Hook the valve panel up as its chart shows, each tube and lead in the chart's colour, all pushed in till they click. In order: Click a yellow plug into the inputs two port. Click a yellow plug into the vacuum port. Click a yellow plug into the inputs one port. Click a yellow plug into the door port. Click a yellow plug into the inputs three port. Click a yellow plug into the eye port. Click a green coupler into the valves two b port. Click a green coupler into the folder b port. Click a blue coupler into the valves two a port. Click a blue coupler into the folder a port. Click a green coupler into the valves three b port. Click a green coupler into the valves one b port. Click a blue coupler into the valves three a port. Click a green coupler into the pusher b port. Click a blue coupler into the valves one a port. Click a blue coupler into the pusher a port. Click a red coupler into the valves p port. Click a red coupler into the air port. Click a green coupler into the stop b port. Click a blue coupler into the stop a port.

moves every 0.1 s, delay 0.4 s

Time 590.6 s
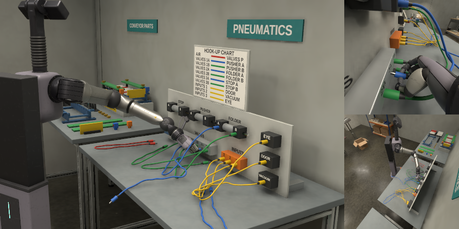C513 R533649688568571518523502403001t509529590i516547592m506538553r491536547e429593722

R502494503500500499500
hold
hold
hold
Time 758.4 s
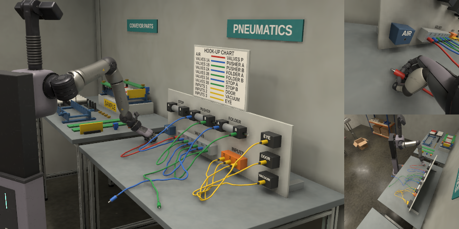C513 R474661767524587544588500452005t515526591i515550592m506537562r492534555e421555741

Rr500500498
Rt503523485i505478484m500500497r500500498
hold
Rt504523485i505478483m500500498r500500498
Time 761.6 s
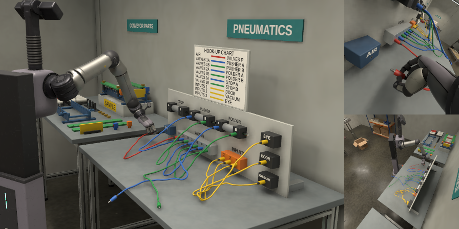C513 R479648756533593517546500411002t514528590i516548592m506538552r492535547e427549734

hold
hold
hold
hold
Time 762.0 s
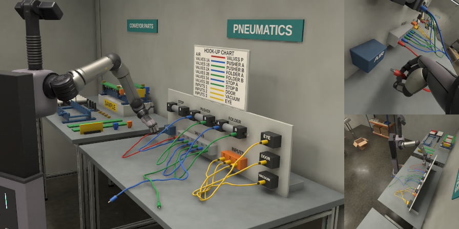C513 R482648757533593517546500411002t514528590i516548592m506538552r492535547e427550734

R499499501
R501499502
R503499502
R505499503
R505499503
R505499503
R505499503
R505499503
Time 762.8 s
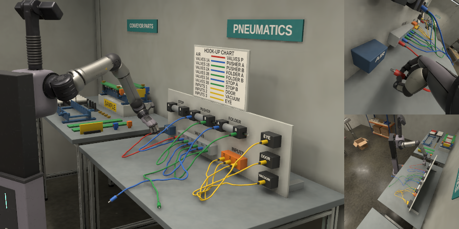C513 R483648758533593517546500411002t514528590i516548592m506538552r492535547e428551734

R505499503
R505498503
R504498503
R504498503
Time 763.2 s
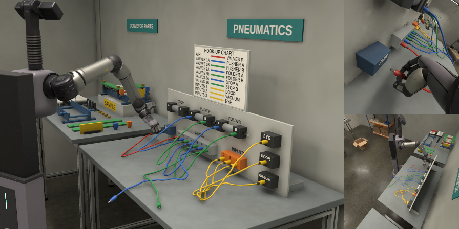C513 R485648759533593517546500411002t514528590i516548592m506538552r492535547e429552734

R504499503
R505499503
R505499504
R505499504
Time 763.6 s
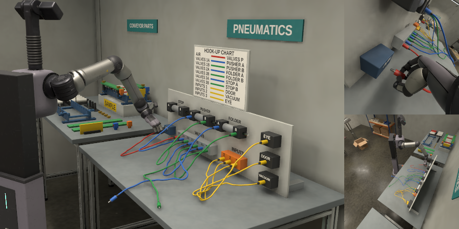C513 R487648760533593517546500411002t514528590i516548592m506538552r492535547e430553734

R505499503
R504499502
R504499502
R503498503
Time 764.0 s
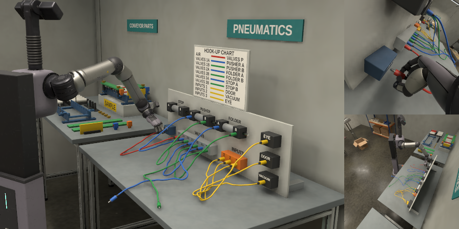C513 R489648762533593517546500411002t514528590i516548592m506538552r492535547e430555734

R503498503
hold
hold
hold
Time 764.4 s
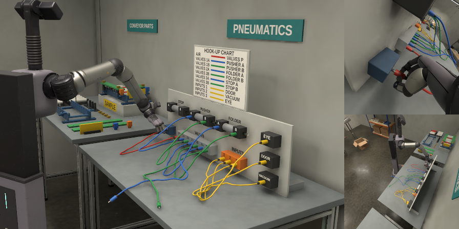C513 R491648762533593517546500411002t514529590i516548592m506538552r492535547e431557733

hold
R502499505
R503499509
R505499511
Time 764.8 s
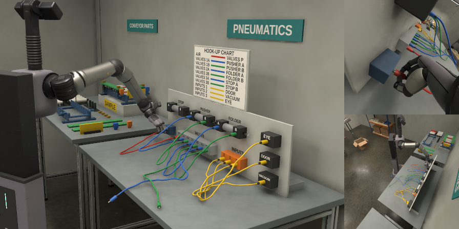C513 R491648762533593517546500411002t513529590i516548592m506538552r492535547e431557733

R506499511
R507499512
R507499512
R505499511
R504498512
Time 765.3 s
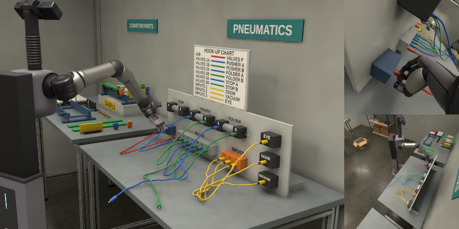C513 R491648763533593516545499411002t513529589i515548592m506538552r492535547e431559734

hold
hold
hold
R503499510t504516490i504480487r500501499
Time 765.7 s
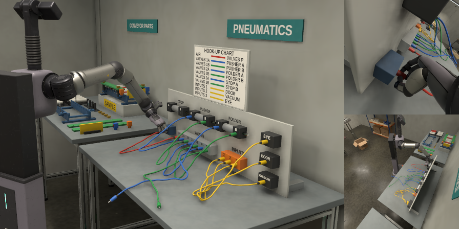C513 R493648764533593516545499411001t513530589i515549592m506538552r492535547e431561734

R502499509t501506498i501492497r500501500
R501499507t500499500i500499500r500499500
R500499505t501497500i500500499r500499501
R497499501t501495500i500501498
R494497497t500495500i500501498e496493503
R490495495t500492502i499506498m500499505r500499503e495489501
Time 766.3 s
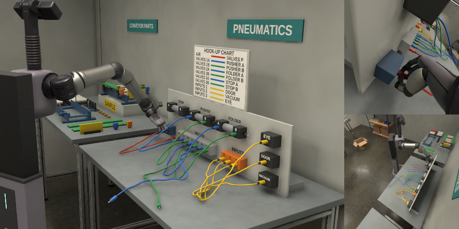C513 R493648764533593516545500411002t511531588i515551593m506538552r492536547e431560734

R488493493t501493502i499506498r500499505
R485490491m500500505
R482486488500501499500i500501500m500500505r500500504
R477480485500502499500t501499500m500500505r500500503
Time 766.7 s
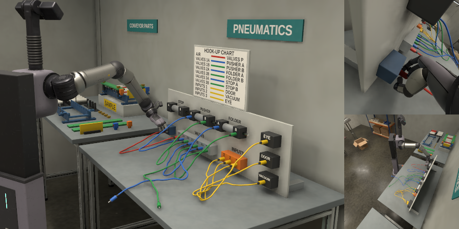C513 R492648765533593517546500411008t512526588i514555592m506538553r492535548e430558735

R473475481500504500500
R472472472500508500500i500499500
R474473462500513500500
R477476450500517499500e491466482
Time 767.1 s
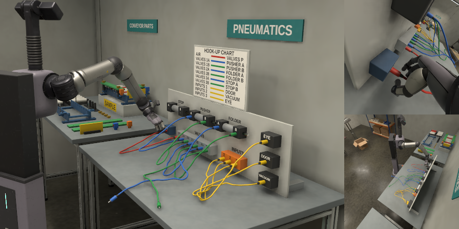C513 R488645762533593517546500411016t513520590i514560591m506537560r492534554e428550733

R479479442500521499500
R481481437500523498500
R482482436500524498500
R482482435500524498500
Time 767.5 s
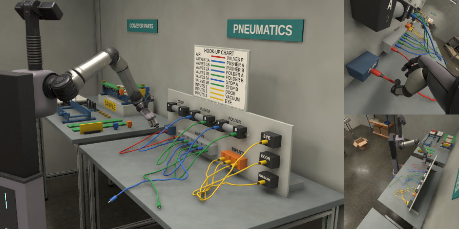C513 R479636752536592514537500407016t514520590i514559591m506537562r492534555e425538728

R482482436500524499500e496477472
R482482435500524499500
R483482436500524499500
R483482436499524498500
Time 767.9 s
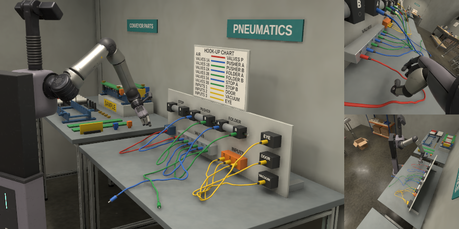C513 R473630730540591505512500401016t514520590i514559591m506537562r492534555e423528719

R484483436499524498500
R486487436499524498500
R489492436499524499500e500493475
R495501436499524499500
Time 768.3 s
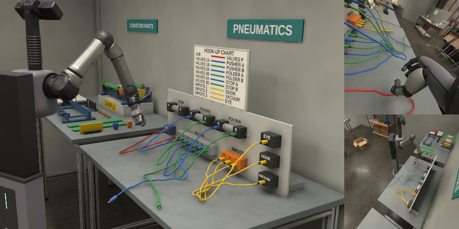C513 R467624708541591494484501401016t514520590i514559591m506537562r492534555e422521709

R501508436498523499500
R505513435498523498500
R507515435498522499500
R507516434499523498500
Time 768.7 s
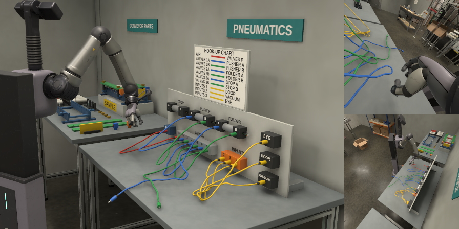C513 R463620686540590482457501410016t514520590i514559591m506537562r492534555e421517699

R508516435499522499500
R508516435498523498500
R508516435498522499500
R508516435498523499500
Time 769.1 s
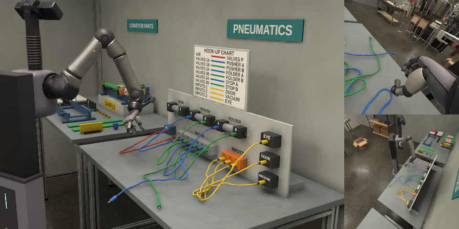C513 R464624663534589471434501425016t514520590i514559591m506537562r492534555e429522691

R508517435498522499500
R507516437498522499500
R507515441498520499500
R505511453498516499500
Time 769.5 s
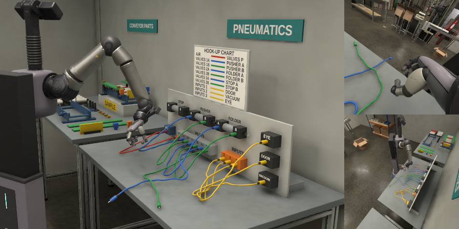C513 R467630640526588461416501445016t514520590i514559591m506537562r492534555e437531680

R503508467499511499500e509526485
R501504482499506499500e506516495
hold
hold
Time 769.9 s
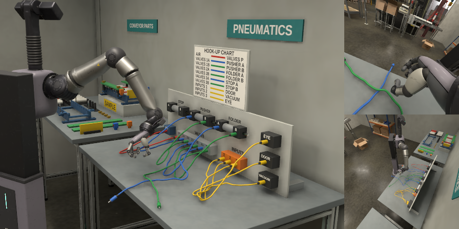C513 R470636618516588454405500468016t514520590i514559591m506537562r492534555e442544668

hold
hold
hold
hold
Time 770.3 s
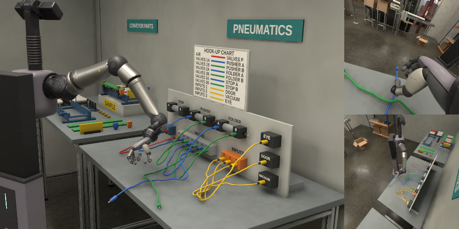C513 R470638612513587453403501476016t514520590i514559591m506537562r492534555e443547667

R500499502
hold
hold
R499499501
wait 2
B498497500
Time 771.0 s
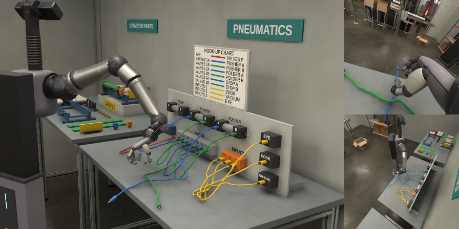C513 R471638612513587453403501475016t514520590i514559591m506537562r492534555e443547667

B493488500
B486475500
B478462500
B473453500
B470448500
B470447500
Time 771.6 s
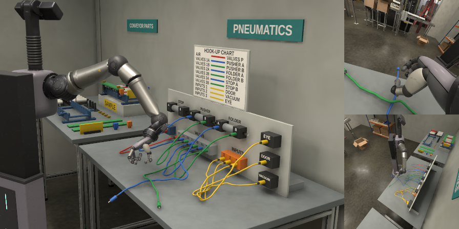C513 R474637606513587452403501475016t514520590i514559591m506537562r492534555e446547662

B472451500
B477459500
B483470500
B490483500
